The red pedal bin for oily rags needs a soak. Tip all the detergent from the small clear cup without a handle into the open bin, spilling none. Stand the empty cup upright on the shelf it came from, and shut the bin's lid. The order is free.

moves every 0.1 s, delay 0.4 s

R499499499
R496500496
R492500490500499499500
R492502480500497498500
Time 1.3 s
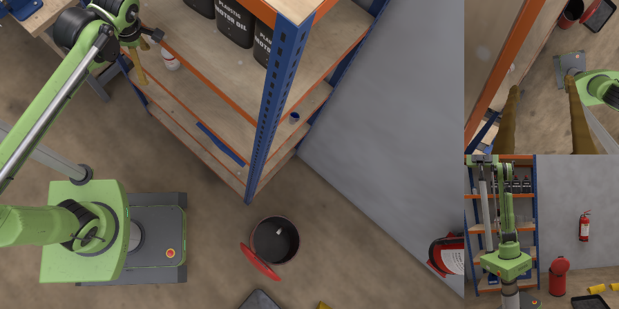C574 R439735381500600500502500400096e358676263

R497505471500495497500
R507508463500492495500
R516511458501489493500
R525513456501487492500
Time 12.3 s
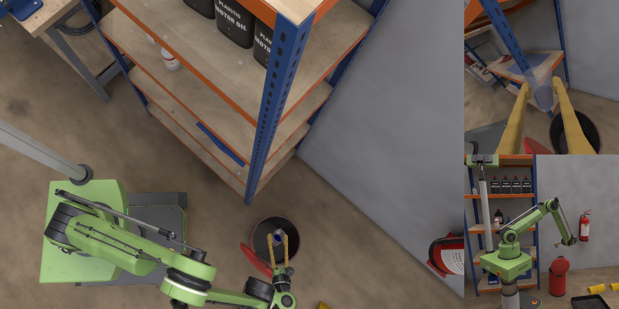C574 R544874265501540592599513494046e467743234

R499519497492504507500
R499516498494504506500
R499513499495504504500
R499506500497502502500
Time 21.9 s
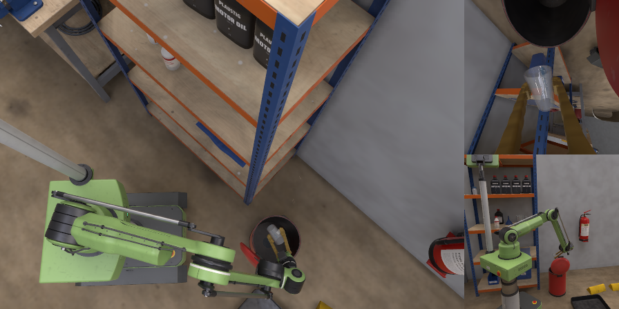C574 R548917271484567573415529455046e481767244

hold
hold
hold
hold
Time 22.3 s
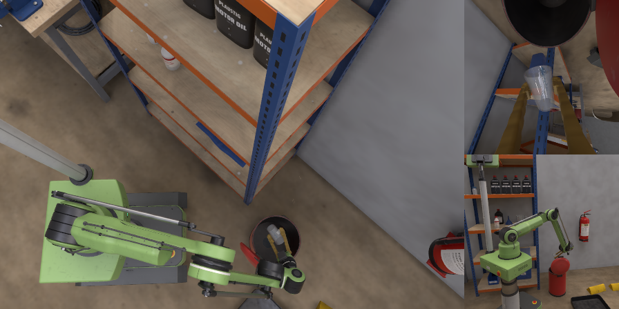C574 R548917271484567573415529455046e481767244

R500499500503488488500
R500499500506476475500
R500499500507470468500
R499497500508469466500
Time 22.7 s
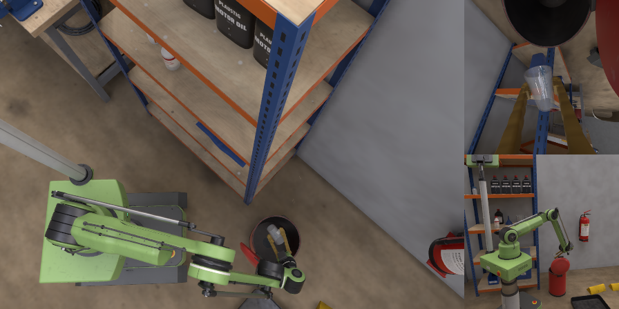C574 R548917271484567573415529455046e481767244

R500487501508475472500
R501475501507484481500
R502468503506488485500
R502467504506489486500
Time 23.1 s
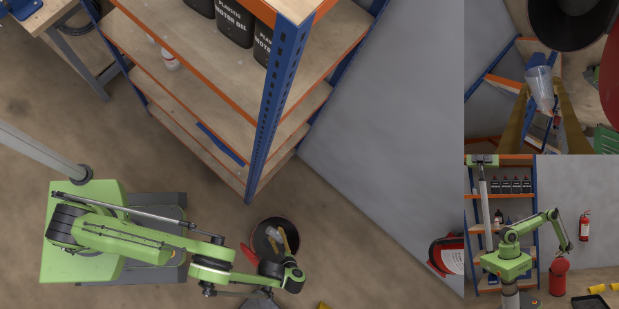C574 R548917271483567573444554437046e481767244

R502466505507489486500
R502465505507489486500
R502465506507490486500
R501465507507490486500
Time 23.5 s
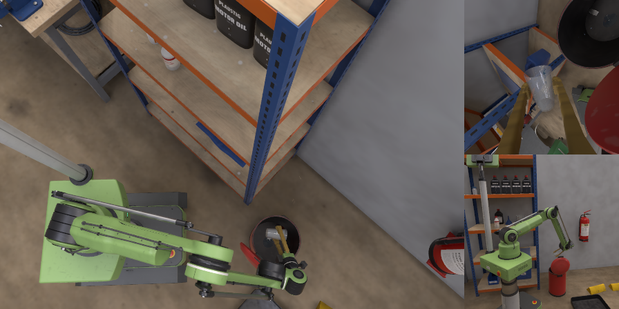C574 R549908272484565574484573433046e479761244

R502465508508490485500
R502465510508490485500
R502464511508491485500
R503463512508491485500
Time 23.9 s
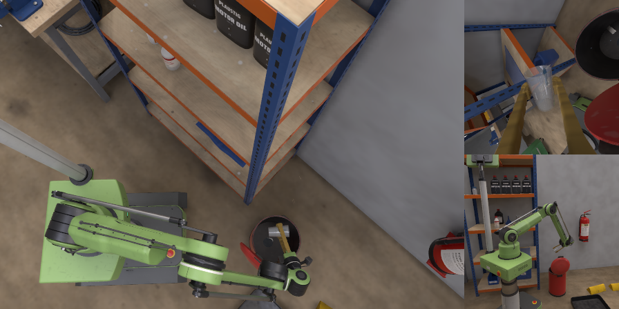C574 R550894274485561578510579440046e475751245

R504463514508491485500
R504462516508491485500
R504461518508491485500
R505461520509492485500
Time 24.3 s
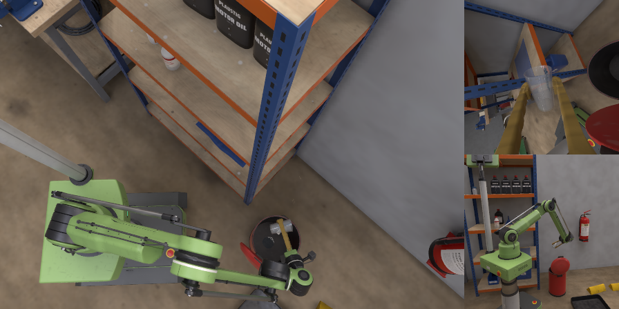C574 R551879278487556582536579452046e471742247

R506461522509492485500
R506461522509492485500
R506461524509492485500
R506460526509492486500
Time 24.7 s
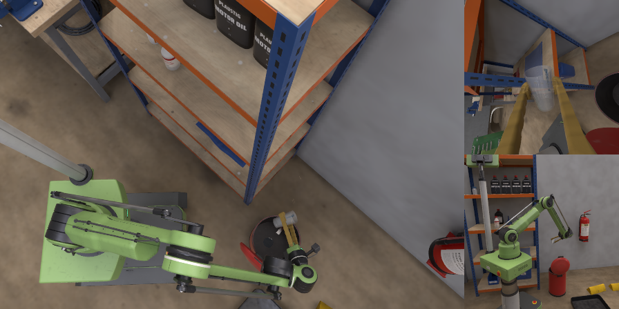C574 R553863284487550586559573466046e467734250

R507460527509492486500
R507460528510492485500
R507461530510492485500
R506461531510492485500
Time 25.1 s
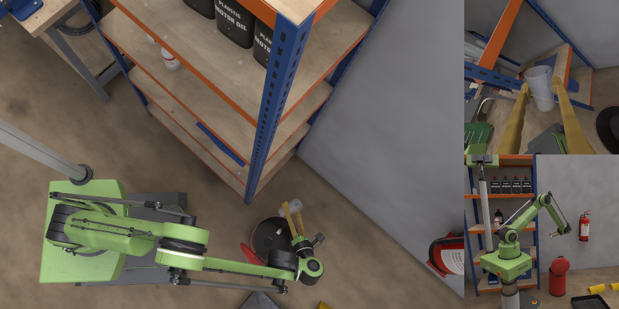C574 R556847294486543589578560483046e464728255

R506462534509492486500
R506462536510492486500
R505463541510492487500
R503466543509493488500
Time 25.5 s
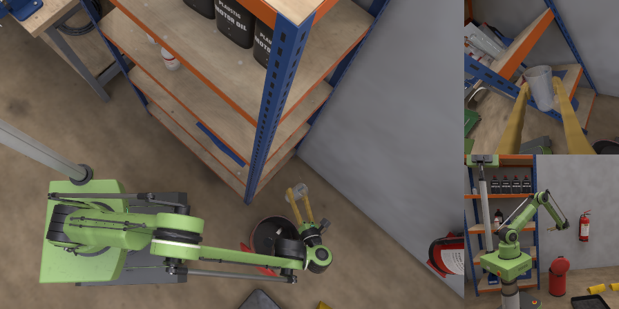C574 R560830306483534592590543501046e461723261

R501471546508494490500
R498475549507494491500
R497480550506495493500
R495483550505495494500
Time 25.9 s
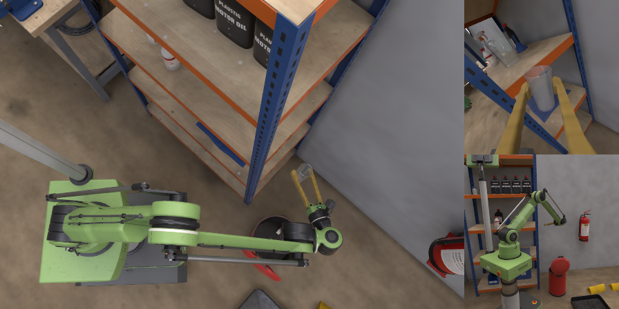C574 R563815322477526594596522517046e460720268

R494488546504496496500
R493491541503498498500
R492495537503499498500
R491497534
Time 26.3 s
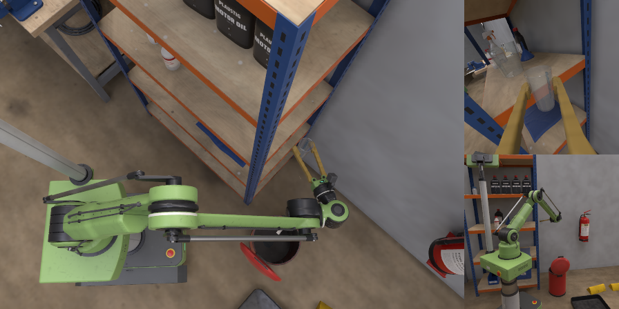C574 R563804343472521594596507528046e459719278

R491501528501499499500
R492504521
R494507513500500500500
R497508506
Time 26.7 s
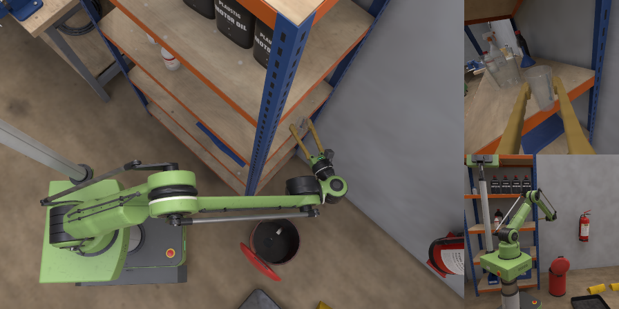C574 R561800361468518593595501532046e459719286

R498508502
R499509501
R499505500
hold
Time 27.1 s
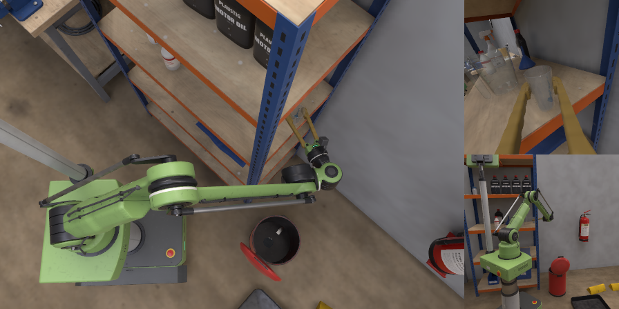C574 R558802371468517593594500533046e458720290

hold
R499501500
hold
hold
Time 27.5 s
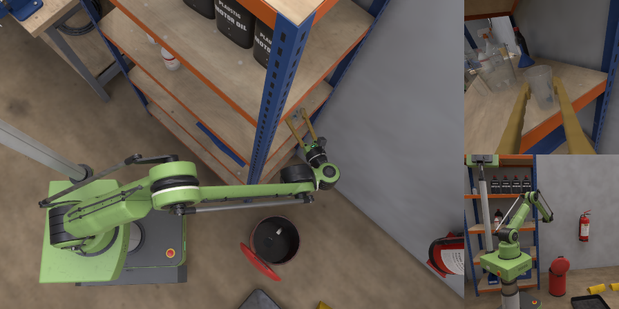C574 R557806371468517593594500533046e460721291

hold
hold
hold
hold
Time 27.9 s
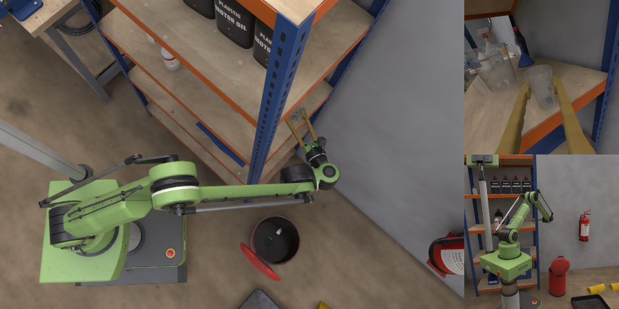C574 R558806371468517593595500533046e459721291

hold
hold
hold
hold
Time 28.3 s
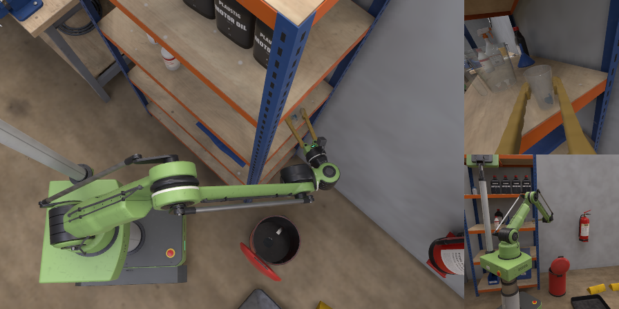C574 R557806371468517593595500533046e459721291

hold
hold
hold
R499499500
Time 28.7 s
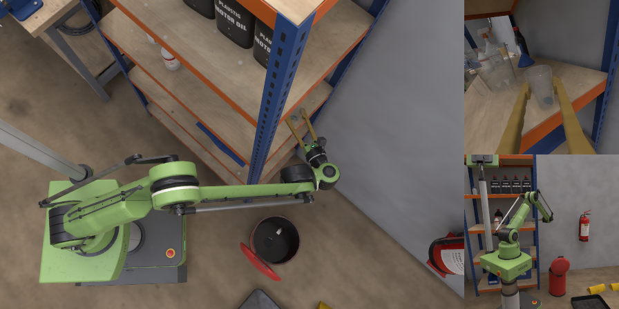C574 R557806371468517593595500533046e459721291

hold
hold
hold
hold
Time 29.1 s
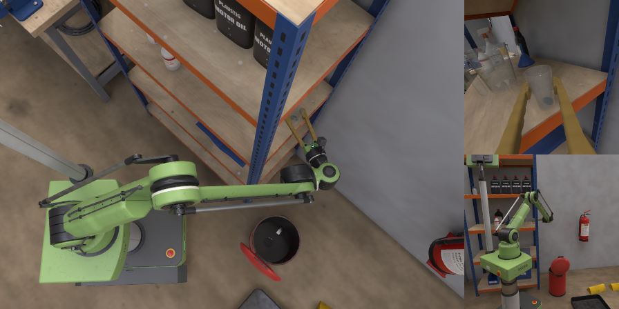C574 R557806371468517593594500533046e459721291

hold
hold
hold
R499499500500500500532
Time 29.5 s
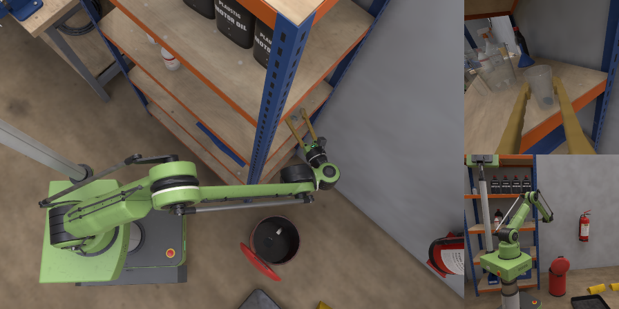C574 R557806371468517593594500533046e459721291

hold
hold
hold
hold
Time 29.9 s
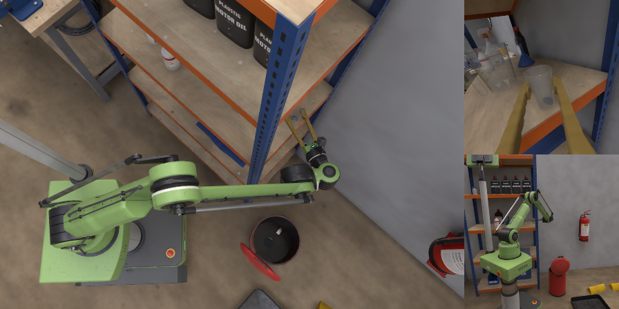C574 R557806371468517593594500533046e459721291

hold
hold
hold
R500499498
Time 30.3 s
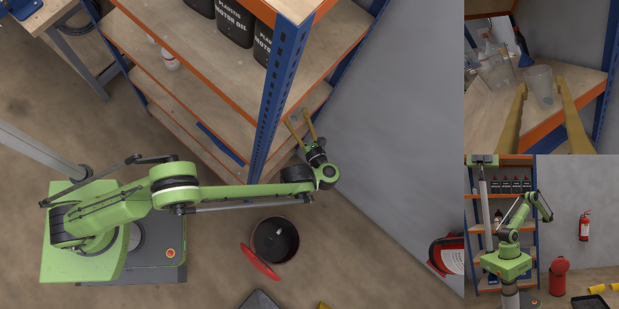C574 R557806371468517593594500533066e459721291

R502498491
R505497483
R508496475
R509496468499500500500
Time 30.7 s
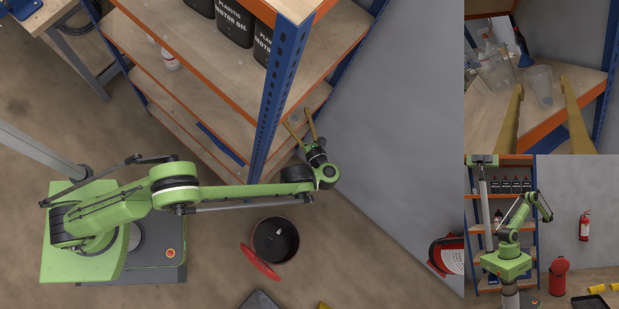C574 R557806371468517593594500533078e459721291

R508498460498500499500
R505501455497501499500
R499506451495501498500
R492511449493501497500
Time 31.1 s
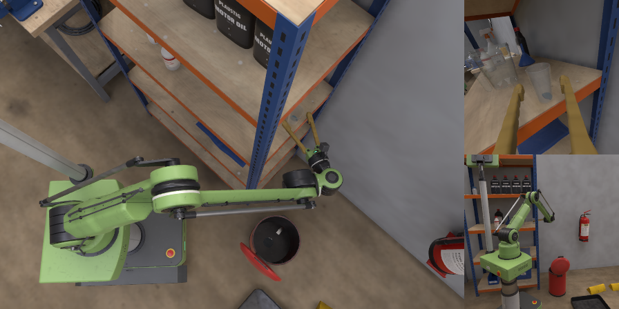C574 R560805365468517593595500533078e460722288

R487515449491501497500
R484518451490501497500
R481520452490501496500
R479521453489501496500
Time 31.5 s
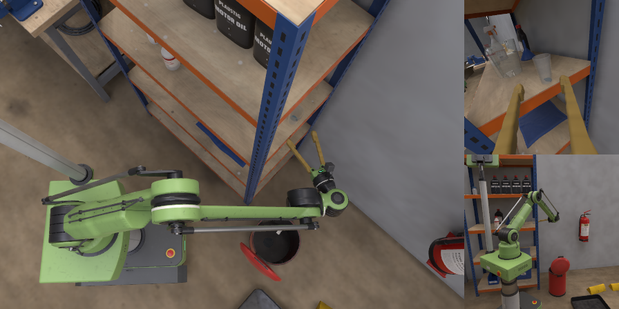C574 R562806346469522593595501532078e460720279

R479521454489501497500
R479521455489501497500
R478522454488502497500
R477522454488501497500
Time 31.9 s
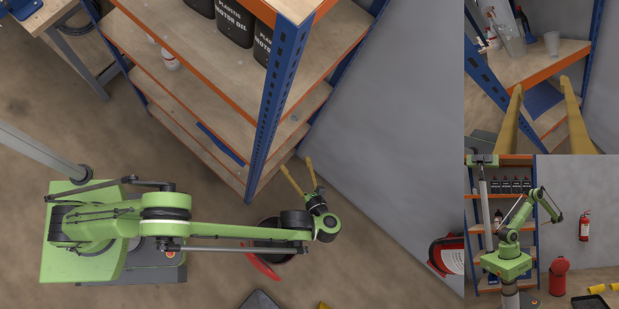C574 R555814325473535590596500529078e455715271

R477522455489501497500
R478524455489501497500
R477523455489501497500
R477524455489500497500
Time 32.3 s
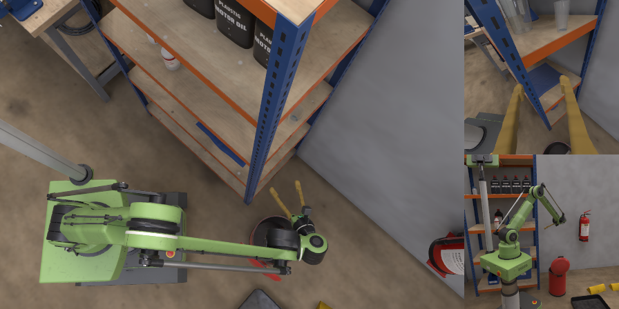C574 R546824305477550584597500526078e448709264

R478524456489500498500
R478524456489500498500
R477525456490500498500
R478526456490499498500
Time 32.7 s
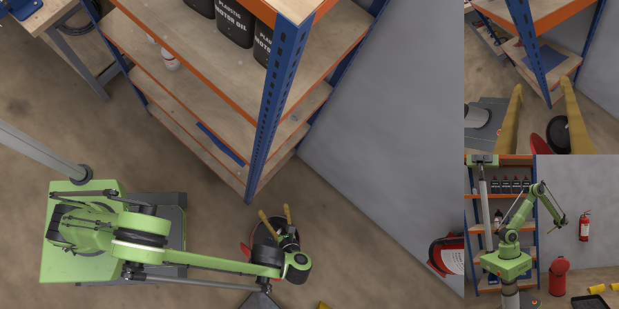C574 R536834286482563576597500523078e443705258

R478528456491498498500
R479528457491498498500
R479529457491498498500
R480530459492498498500
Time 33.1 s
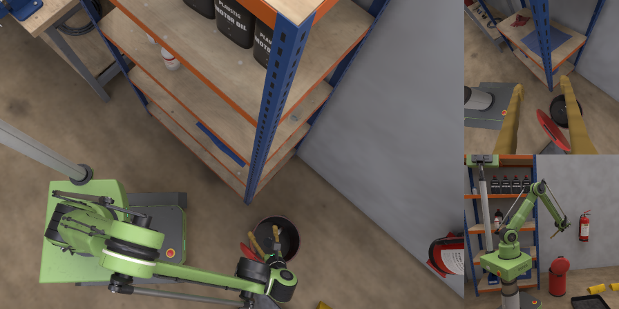C574 R526845267485573566597500523078e440704252

R481532459492497498500
R483533460493496498500
R484535462493496499500
R487538463493495499500
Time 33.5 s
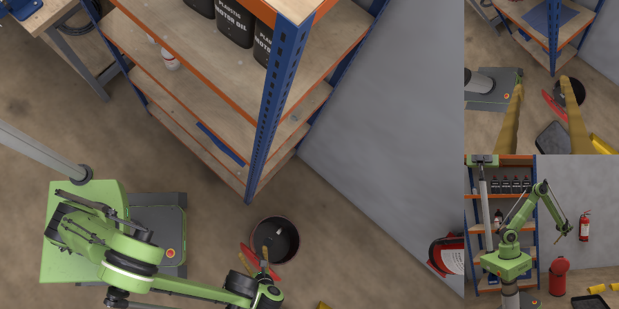C574 R517857249486581557597500524078e439705245

R490541466493494498500
R493544469494494498500
R497547474494494498500
R501549478494493499500
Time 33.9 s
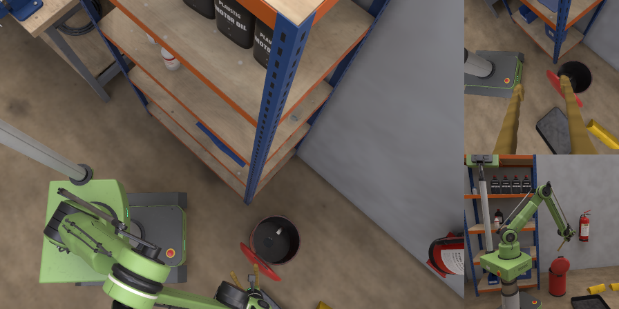C574 R509872232486586548596500528078e443711236

R504550483495492499500
R507550486495493498500
R508545490496494498500
R508538493497494498500
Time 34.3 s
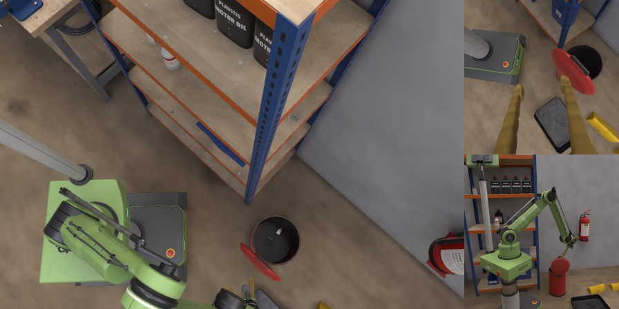C574 R506891219485590540593499536078e450723227

R507529496497495499500
R505520498498497499500
R503509499
hold
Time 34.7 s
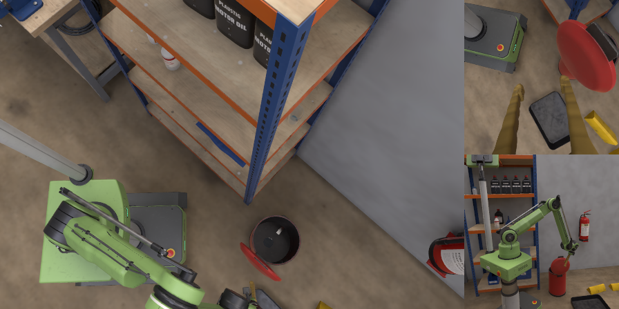C574 R509913212483593533589500546078e460740222

hold
R499499500
R500499501
R505496506
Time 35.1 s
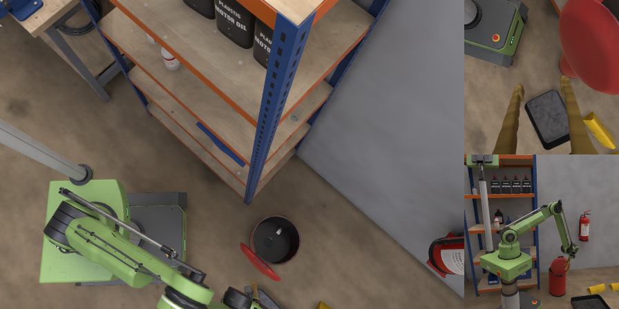C574 R511922211483594530587500550078e465748222

R510493513500499500500
R515490520
R519489524
R520491525
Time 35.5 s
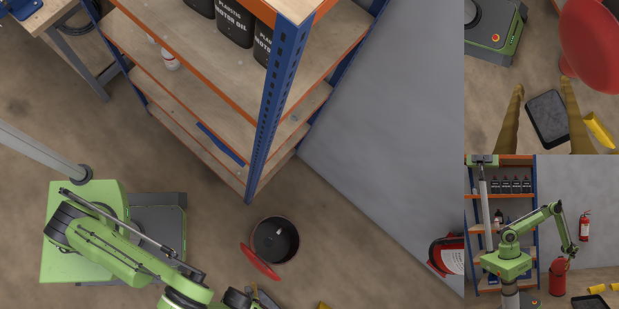C574 R511922211483594529587500550078e465748222

R520493524
R520495523
R520496523
R519499523
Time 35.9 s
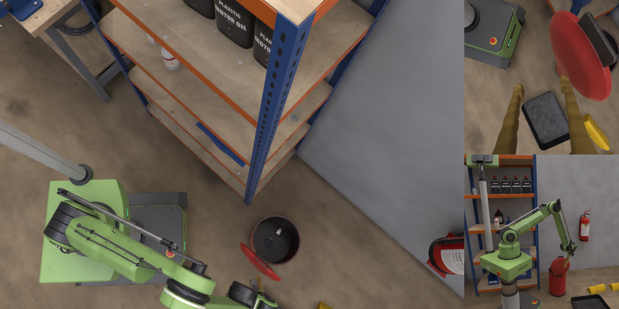C574 R518919219482594529586500551078e467746228

R519501523
R519503523
R518504523
R518506522
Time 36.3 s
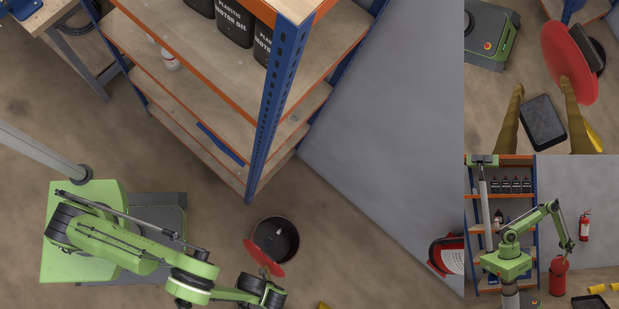C574 R527917229482594529586501551078e469746235

R518507521
R518509520
R517510520
R514510517
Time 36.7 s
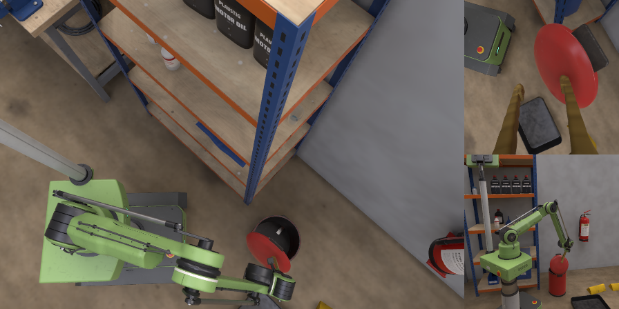C574 R535918239482594529586501551078e473748242

R511508514
R506503508
hold
hold
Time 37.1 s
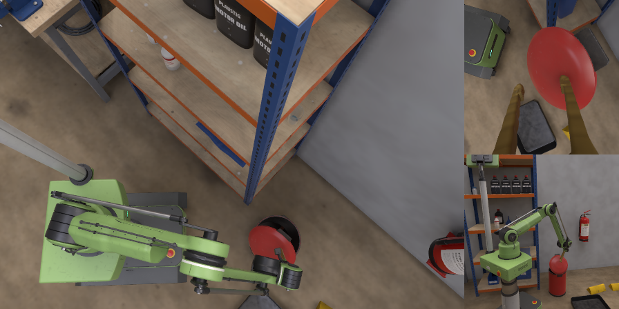C574 R543922247482594529586501551078e477754247

hold
hold
hold
hold
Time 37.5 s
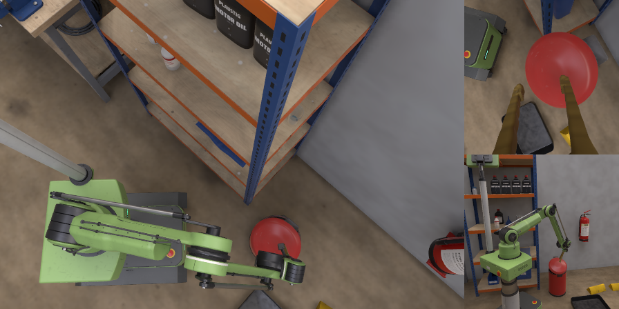C574 R546925251482594529586500551078e479757250

R502494496500500500503
R505488491500500500506
R507482486
R509477483500500500509
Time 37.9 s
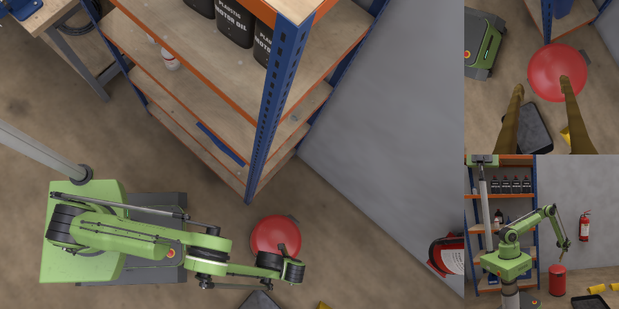C574 R546925251483594529586500551078e479757250

R512471479
R513469478500500499506
R513470479
R511474481
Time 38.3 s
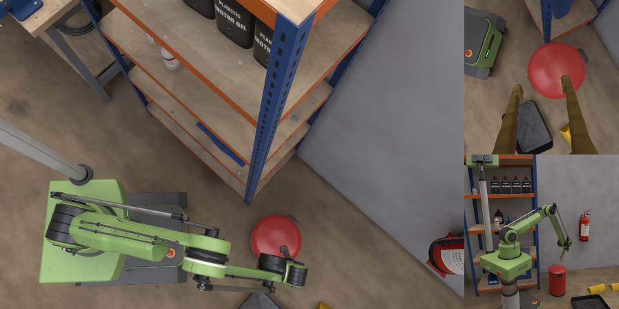C574 R548921248482594529586500551084e477754248

R509480485
R506486490
R502492495
R500497498
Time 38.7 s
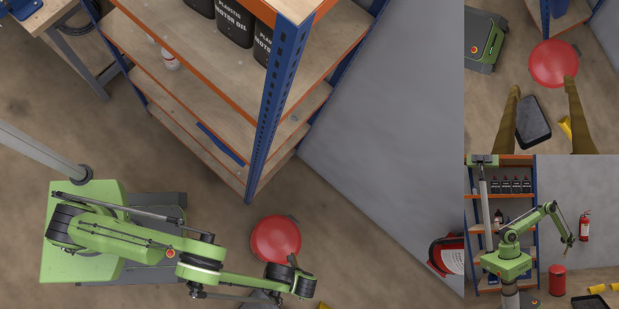C574 R554908239483594529586500551094e474748244

hold
hold
hold
hold
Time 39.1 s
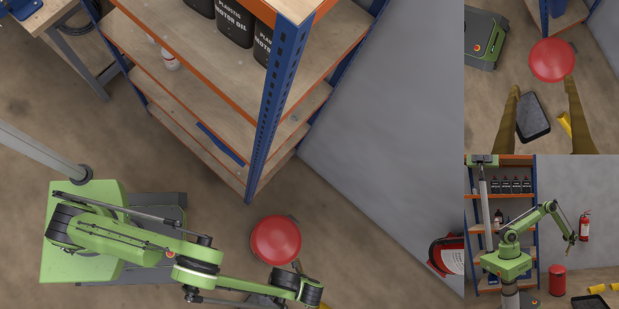C574 R556902234483594529586500551094e472746243

hold
hold
hold
hold
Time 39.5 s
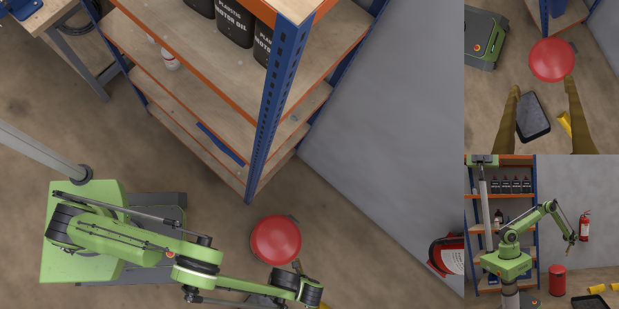C574 R556902234483594529586500551094e472746243

hold
hold
hold
hold
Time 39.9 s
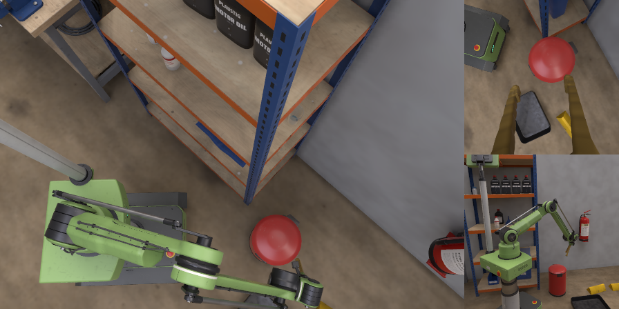C574 R556902234483594529586500551094e472746243

hold
hold
hold
hold
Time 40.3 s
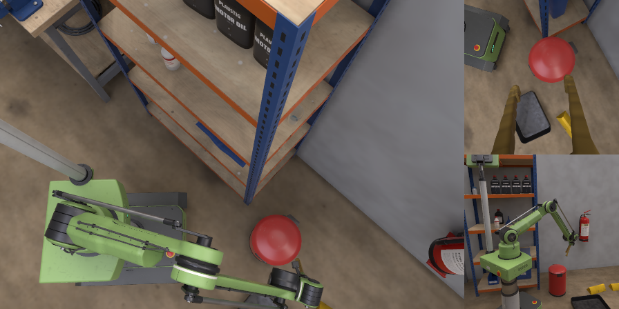C574 R556902234483594529586500551094e472746243

hold
hold
hold
hold
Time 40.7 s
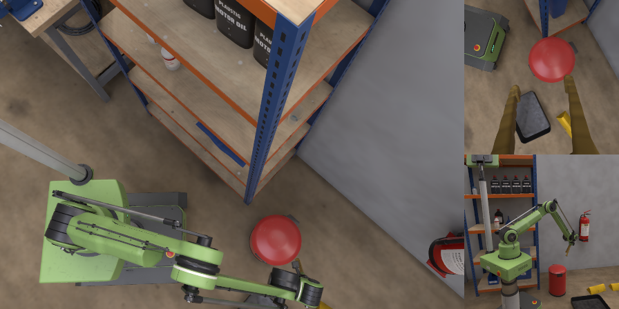C574 R556902234483594529586500551094e472746243

done
